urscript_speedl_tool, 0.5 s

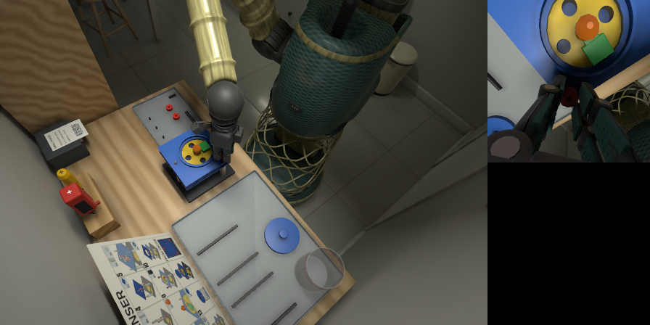R 4 717 413, 1 100 0, 25 0 97, 21. Camera 879, 8 88 47, 100 -9 0

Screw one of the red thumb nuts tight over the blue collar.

speedl(in_tool([0.000, 0.000, 0.000, 0.00, -0.01, 1.85]), a=5)
rq_move(221)
